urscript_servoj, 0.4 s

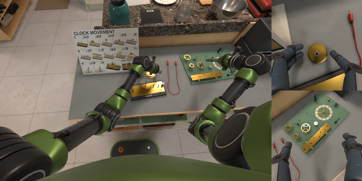R joints 45 15 110 45 -96 85, 534 -539 202, 45 -31 -84, -57 -82 0, 126, tips 0 -75 146, 12 74 147, -12 74 147. L joints -32 27 68 32 -64 85, 632 -156 50, 48 -8 -87, -32 -94 -9, 68, tips 0 43 145, 12 -42 146, -12 -42 146. Torso joints 637. Base. Camera 97 -7 822, 44 -3 -90, -7 -100 0
servoj([0.7775, 0.2582, 1.9197, 0.7904, -1.6840, 1.4862]) # right
rq_move(0) # right
set_thumb([0.000, -0.075, 0.146]) # right
set_index([0.012, 0.074, 0.147]) # right
set_middle([-0.012, 0.074, 0.147]) # right
servoj([-0.5573, 0.4695, 1.1818, 0.5662, -1.1225, 1.4811]) # left
rq_move(118) # left
set_thumb([0.000, 0.043, 0.145]) # left
set_index([0.012, -0.042, 0.146]) # left
set_middle([-0.012, -0.042, 0.146]) # left
set_torso([0.637])
set_base([0.000, 0.000, 0.0000])

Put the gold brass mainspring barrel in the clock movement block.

servoj([-0.5584, 0.4689, 1.1577, 0.5742, -1.0921, 1.4669]) # left
rq_move(117) # left
set_index([0.012, -0.043, 0.146]) # left
set_base([0.000, 0.000, 0.0001])
